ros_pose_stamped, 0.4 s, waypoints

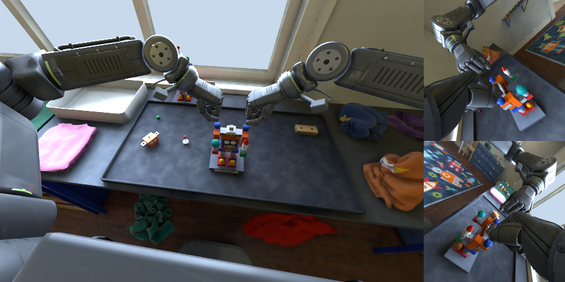R 456 -59 234, 0 9 -100, -2 100 9, 0, tips 30 57 86, 17 35 54, 4 34 55, -8 30 53, -19 31 48. L 455 56 234, 0 -9 -100, -2 100 -9, 0, tips 29 -55 85, 17 -35 54, 4 -34 54, -8 -31 50, -19 -31 45. Base. Camera 128 10 554, 61 9 -79, 14 -99 0
right_pose: {position: {x: 0.4558, y: -0.0591, z: 0.2341}, orientation: {x: 0.008, y: -0.999, z: -0.044, w: 0.000}}
right_gripper: {position: 0.0000}
right_thumb: {thumb_x: 0.0299, thumb_y: 0.0565, thumb_z: 0.0857}
right_index: {index_x: 0.0173, index_y: 0.0354, index_z: 0.0538}
right_middle: {middle_x: 0.0044, middle_y: 0.0336, middle_z: 0.0551}
right_ring: {ring_x: -0.0082, ring_y: 0.0301, ring_z: 0.0530}
right_little: {little_x: -0.0187, little_y: 0.0309, little_z: 0.0477}
left_pose: {position: {x: 0.4549, y: 0.0560, z: 0.2336}, orientation: {x: -0.012, y: 0.999, z: -0.046, w: 0.001}}
left_gripper: {position: 0.0000}
left_thumb: {thumb_x: 0.0291, thumb_y: -0.0547, thumb_z: 0.0855}
left_index: {index_x: 0.0174, index_y: -0.0355, index_z: 0.0536}
left_middle: {middle_x: 0.0044, middle_y: -0.0338, middle_z: 0.0540}
left_ring: {ring_x: -0.0081, ring_y: -0.0313, ring_z: 0.0495}
left_little: {little_x: -0.0186, little_y: -0.0315, little_z: 0.0454}
base: {forward: 0.0000, left: 0.0000, turn_left: 0.000}

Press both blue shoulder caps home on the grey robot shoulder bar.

right_pose: {position: {x: 0.4560, y: -0.0602, z: 0.2192}, orientation: {x: 0.005, y: -0.999, z: -0.042, w: 0.000}}
right_thumb: {thumb_x: 0.0293, thumb_y: 0.0551, thumb_z: 0.0862}
right_index: {index_x: 0.0173, index_y: 0.0354, index_z: 0.0536}
right_middle: {middle_x: 0.0046, middle_y: 0.0339, middle_z: 0.0544}
right_ring: {ring_x: -0.0081, ring_y: 0.0312, ring_z: 0.0498}
right_little: {little_x: -0.0178, little_y: 0.0314, little_z: 0.0465}
left_pose: {position: {x: 0.4541, y: 0.0558, z: 0.2175}, orientation: {x: -0.013, y: 0.999, z: -0.045, w: 0.001}}
left_thumb: {thumb_x: 0.0296, thumb_y: -0.0546, thumb_z: 0.0852}
left_index: {index_x: 0.0174, index_y: -0.0354, index_z: 0.0535}
left_middle: {middle_x: 0.0042, middle_y: -0.0336, middle_z: 0.0537}
left_ring: {ring_x: -0.0082, ring_y: -0.0312, ring_z: 0.0499}
left_little: {little_x: -0.0187, little_y: -0.0317, little_z: 0.0461}
base: {forward: -0.0001, left: 0.0000, turn_left: 0.000}
